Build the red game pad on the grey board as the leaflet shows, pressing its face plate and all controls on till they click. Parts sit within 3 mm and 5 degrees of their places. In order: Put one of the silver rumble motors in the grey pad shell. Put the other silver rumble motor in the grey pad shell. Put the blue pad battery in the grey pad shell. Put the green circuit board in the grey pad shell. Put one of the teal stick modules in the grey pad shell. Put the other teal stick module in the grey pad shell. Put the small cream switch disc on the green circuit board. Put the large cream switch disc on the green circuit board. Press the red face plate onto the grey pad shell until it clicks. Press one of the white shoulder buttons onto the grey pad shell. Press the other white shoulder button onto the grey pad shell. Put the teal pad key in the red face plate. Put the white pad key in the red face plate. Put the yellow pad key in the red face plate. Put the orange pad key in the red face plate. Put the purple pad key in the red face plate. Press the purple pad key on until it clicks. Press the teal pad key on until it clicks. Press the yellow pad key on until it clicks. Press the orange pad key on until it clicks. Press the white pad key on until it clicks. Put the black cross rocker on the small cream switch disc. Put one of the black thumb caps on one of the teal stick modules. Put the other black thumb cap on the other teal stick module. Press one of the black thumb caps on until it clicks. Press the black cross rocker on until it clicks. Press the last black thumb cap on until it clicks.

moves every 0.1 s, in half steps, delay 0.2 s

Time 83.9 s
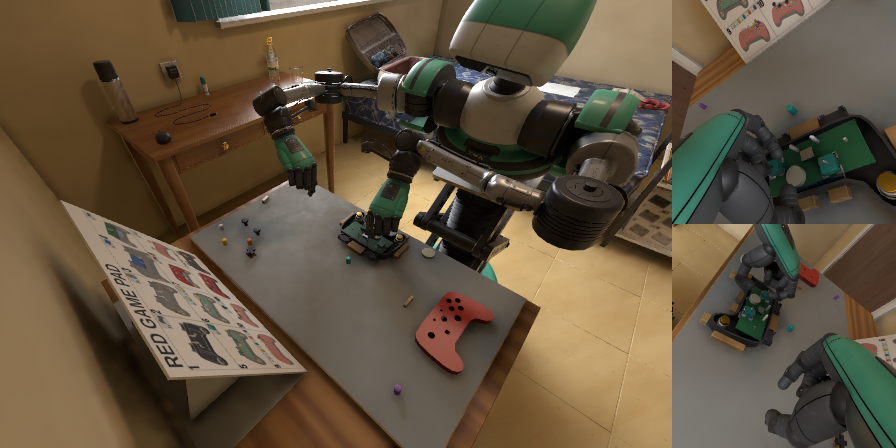C542 R475609407500600500560500420013t515527624i515567626m507544574r490540566l478539560e490577500 L520625381500600499553501585016t517475606i517431608m506457573r490459565l478460558e591576339

L506494499500496500500t499505500i499494500e500490500
L513484496500488500500e500472500
L528480489500480500500e506458497
L544480484500472500500t500502500e515448492
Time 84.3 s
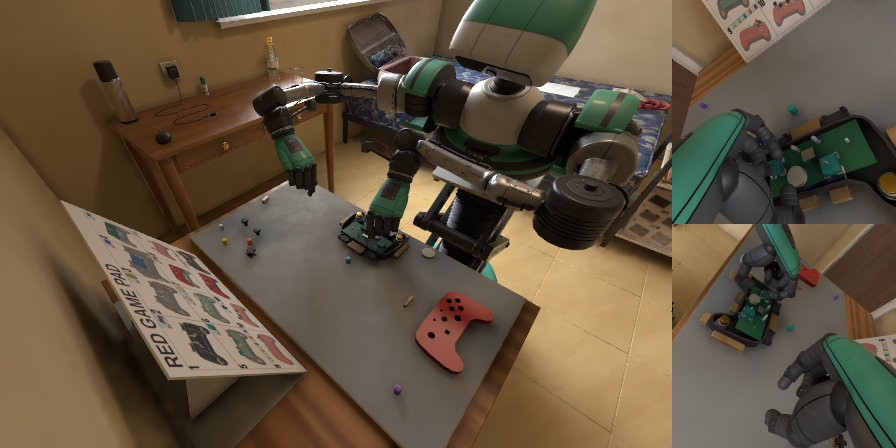C542 R475609407500600500560500420013t515527624i515567626m507544574r490540566l478539560e490577500 L520625381500600500553501585016t517475606i517431608m506457574r490460566l479460559e591575339

L561484478500468500500e524444487
L574490471500464500500e532446484
L579498468500462498500e536450485
L577504470500464498500e536452489
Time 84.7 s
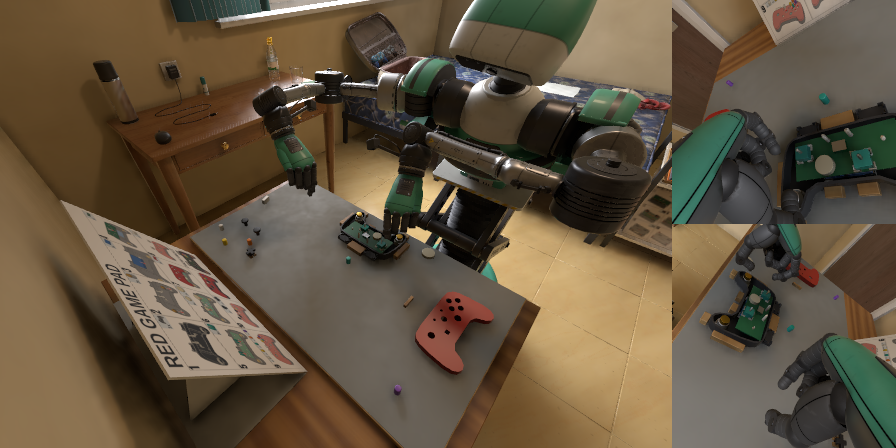C542 R475609407500600500560500420013t515527624i515567626m507544574r490540566l478539560e490577500 L528621378499600500538501593024t516480606i516425608m506457574r490460566l479461559e594565337

L568514475500464498500e529462492
L555526481500466498500e516472498
Re500494500 L534530486500474498500e503480504
L515530494e495490507
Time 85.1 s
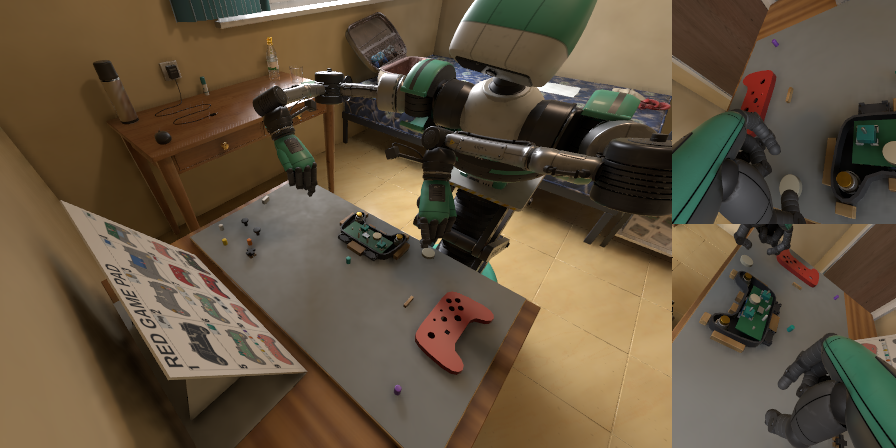C542 R475609407500600500560500420013t515527624i515567626m507544574r490540566l478539560e490577500 L544622372499600500512501599024t516481606i516425608m506457574r490460566l479461559e602555334

R500496500500500500500 L502518498e493494507
L502510500e496500503
R500500500 L500502500
hold
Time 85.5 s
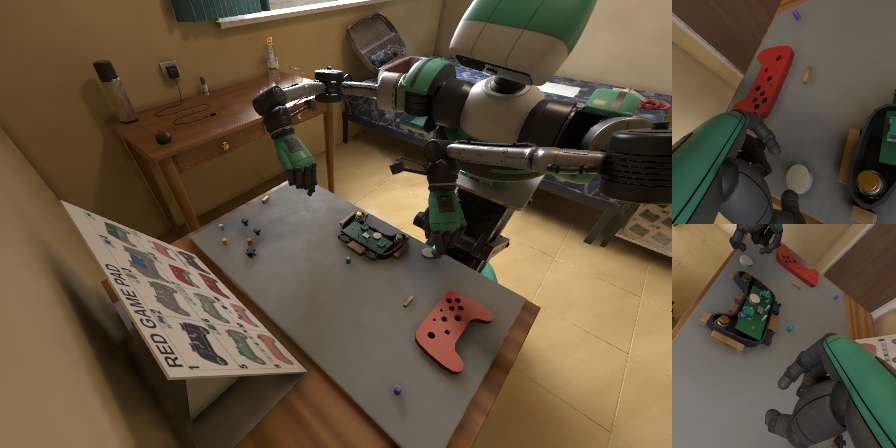C542 R475609407499600500560500420013t515527624i515567626m507544574r490540566l478539560e490576500 L550628370499600500497500600024t516481606i516425608m506457574r490460566l479461559e602552336

hold
L502508502
L502518502
L500524500
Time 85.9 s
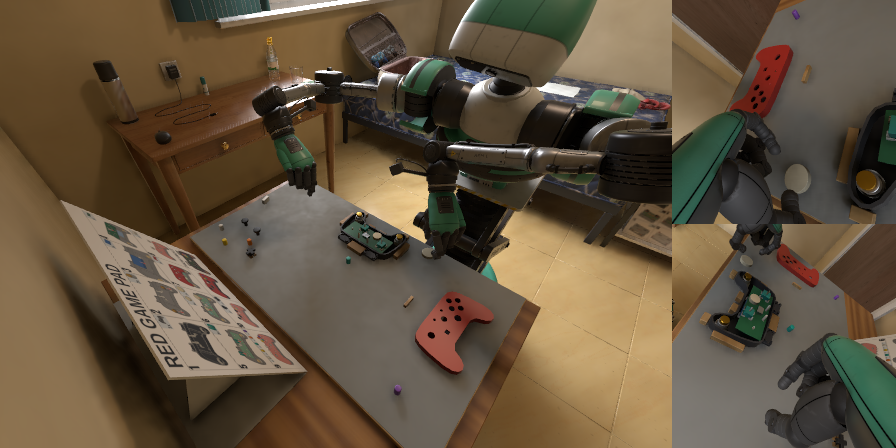C542 R475609407500600500560500420013t515527624i515567626m507544574r490540566l478539560e490576500 L550628370499600500497500600024t516481606i516425608m506457574r490460566l479461559e602552336

L500524500
L500520502
L500518500
L502512500
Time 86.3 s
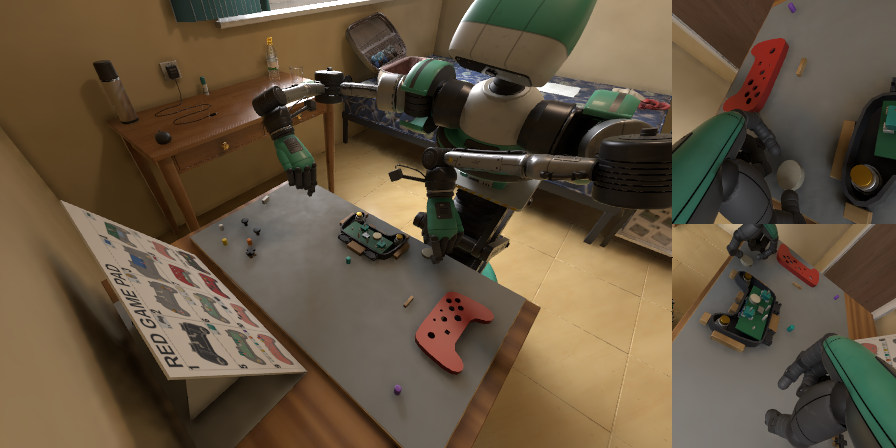C542 R475609407500600500560500420013t515527624i515567626m507544574r490540566l478539560e490576500 L550632370500600500497500600024t516481606i516425608m506457574r490460566l479461559e600555336

L502508500
hold
hold
Lt500498500i500502501
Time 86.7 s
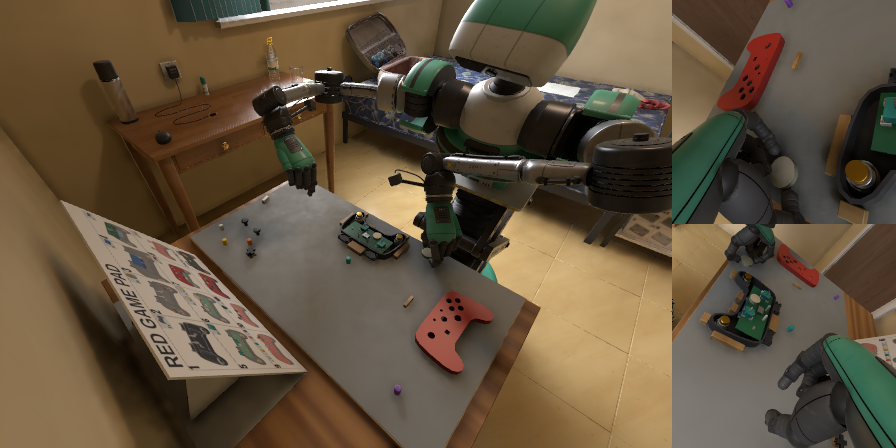C542 R475609407500600500560500420013t515527624i515567626m507544574r490540566l478539560e490576500 L550636370499600500497500600024t516481606i516426607m506457574r490460566l479461559e599556336

Lt501496500i501505501
hold
L500504502
Li500505500
Lt500498500i500505500
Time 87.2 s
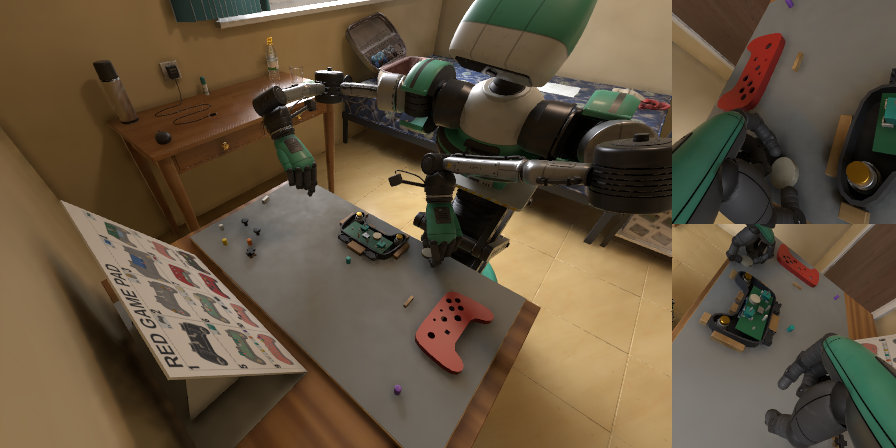C542 R475609407500600500560500420013t515527624i515567626m507544574r490540566l478539560e490576500 L550636370499600499497501600020t517477606i517428607m506457574r490460566l479461559e599556336

Lt500498500
Lt500497500i500504500
Lt500497500i500504501
Lt500500499i500501500
R500500500 L502502500m500500498r500499498l500500498
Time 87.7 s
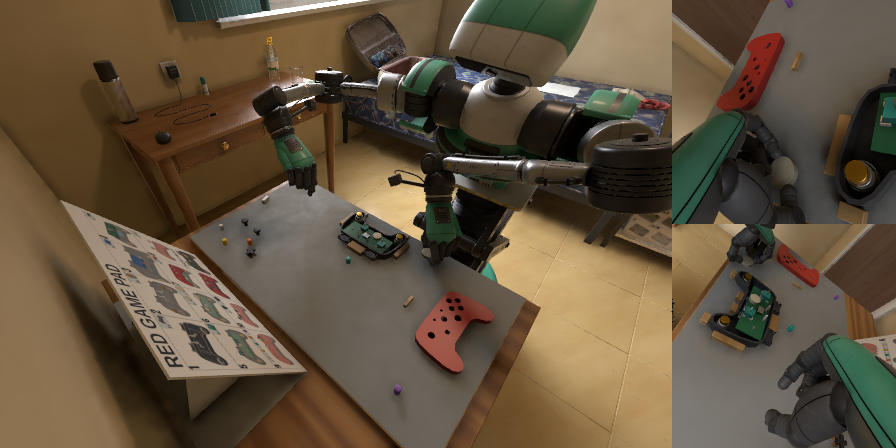C542 R475609407500600500560500420013t515527624i515567626m507544574r490540566l478539560e490576500 L550636370499600499497500600016t517475606i517432607m506457574r490460566l479461559e599556336

L502496502t500499500i500502500m500500497r500500497
L502486502m500500497l500500498
L500470500m500500497r500499498l500499498
L500460500t500498499i500503499e510476503
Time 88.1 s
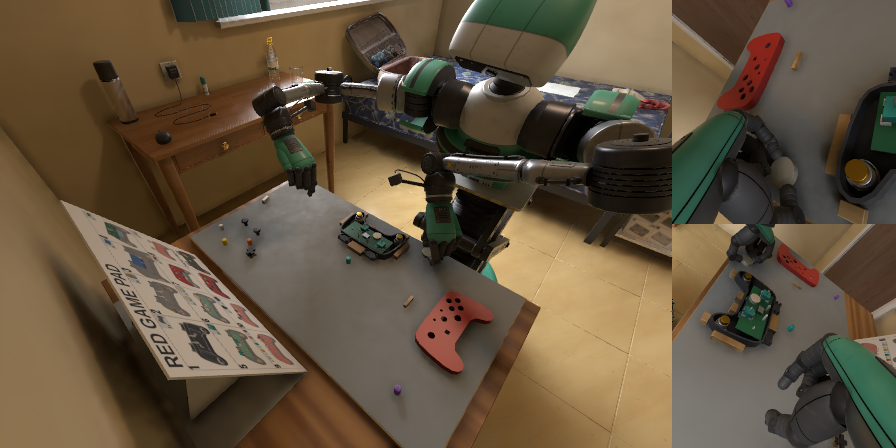C542 R475609407500600500560500420013t515527624i515567626m507544574r490540566l478539560e490576500 L550636370500600500497500600016t517476606i517432607m506457572r490460564l479461558e599556336

L498454502500504500500r500499498e514468502
Re500500500 L491452505500510500500e511458511
L468462512500522498500e497456522
L443470523500532500500e482470526
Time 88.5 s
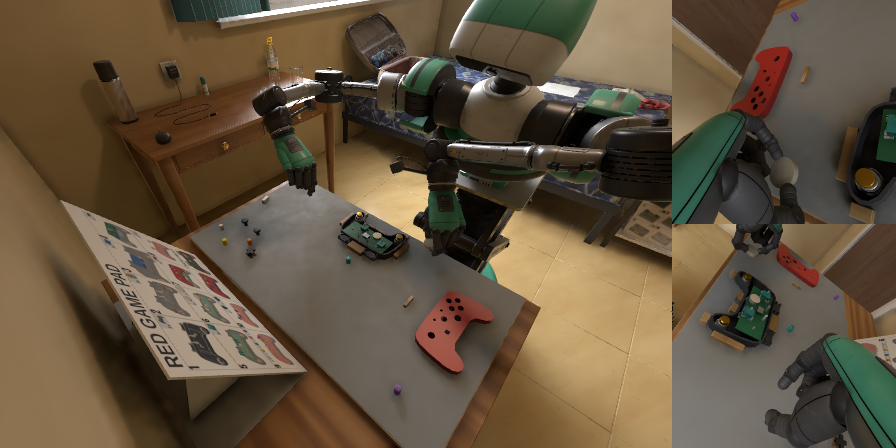C542 R475609407500600500560500420013t515527624i515567626m507544574r490540566l478539560e490576500 L550628370499600500498500600015t517475606i517433608m506457569r490459562l479460556e602552336

L427482533500536500500e468492526
L416488538500538500500e459516523
L410494539500538500500e456520525
L408498538500536502500e456514531
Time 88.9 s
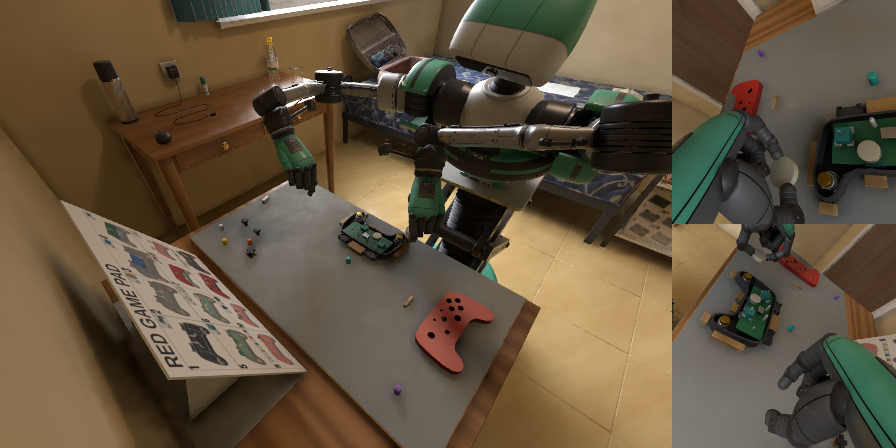C542 R475609407500600500560500420013t515527624i515567626m507544574r490540566l478539560e490576500 L537621376500600500523500597014t517474606i517433608m506457569r490459561l479460556e598545341

L410504539500536502500e460510531
L412506537502538502500e466512532
L423516532502536502500
L436518526499534504500e474532515
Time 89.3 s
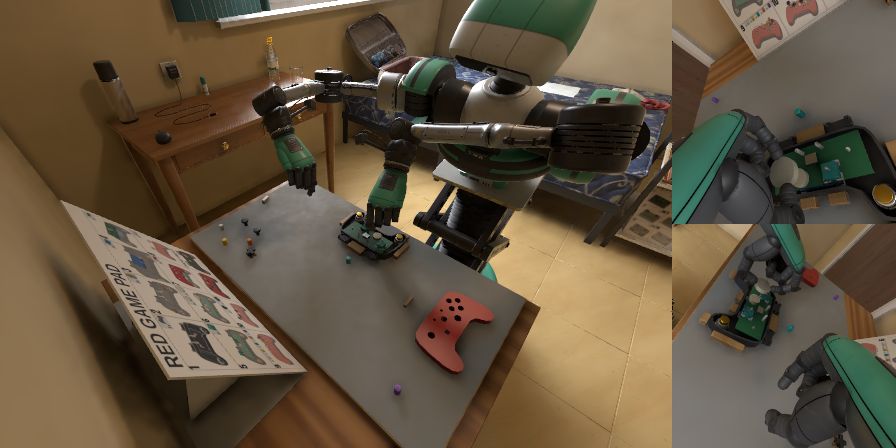C542 R475609407500600500560500420013t515527624i515567626m507544574r490540566l478539560e490576500 L517621384501600499549500587014t517474606i517433608m506457569r490459561l479460556e589549348

L459524519500526502500e484546498
L481528510502518502500e494550487
L494524503e498542488
L500518500e499528492
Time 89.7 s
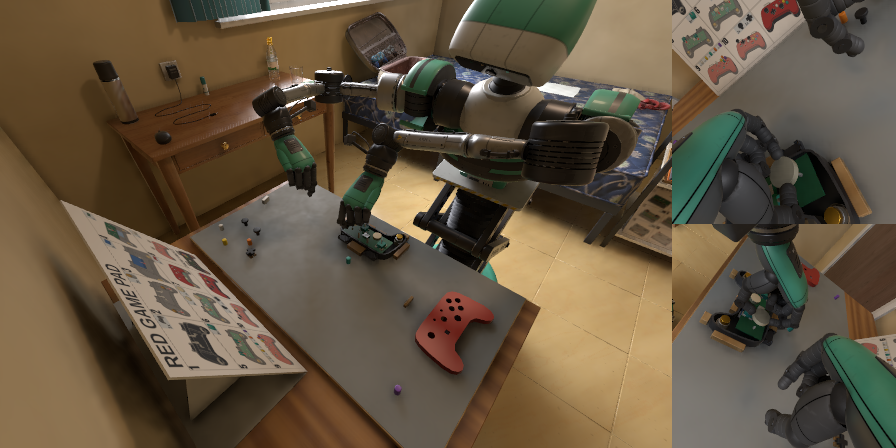C542 R475609407500600500560500420013t515527624i515567626m507544574r490540566l478539560e490576500 L505625389501600499567500575014t517474606i517433608m506457569r490459561l479460556e583556351

L500510500e498514498
hold
hold
hold
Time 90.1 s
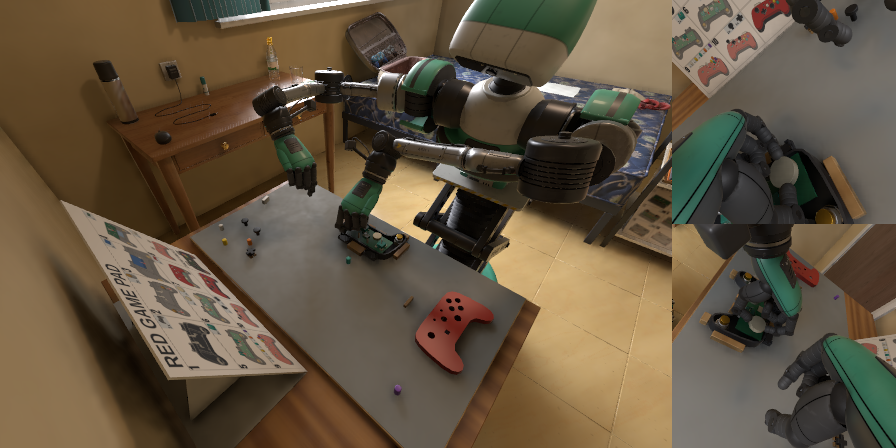C542 R475609407500600500560500420013t515527624i515567626m507544574r490540566l478539560e490576500 L504629389500600500568500573014t517474606i517433608m506457569r490459561l479460556e582562349

L502502500
L502504500
L502506500
L500506500
hold
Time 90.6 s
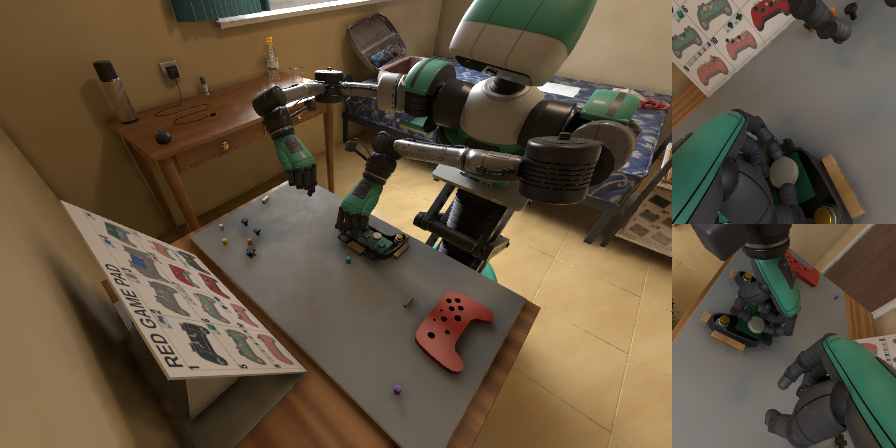C542 R475609407500600500560500420013t515527624i515567626m507544574r490540566l478539560e490576500 L505629389500600500568500573014t517474606i517433608m506457569r490459561l479460556e582562349

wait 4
L500500500
L500502500
L502504500
hold
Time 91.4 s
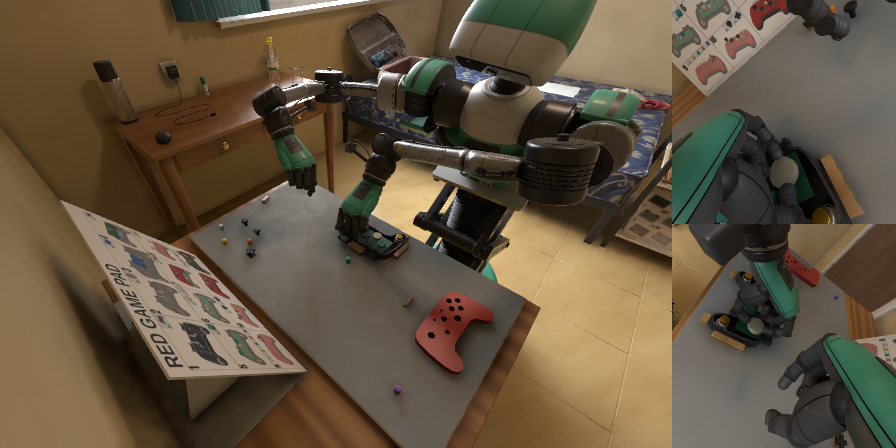C542 R475609407500600500560500420013t515527624i515567626m507544574r490540566l478539560e490576500 L505630389500600500568500573014t517474606i517433608m506457569r490459561l479460556e582563349

hold
L500500500
hold
hold
Lt500499500i500502499
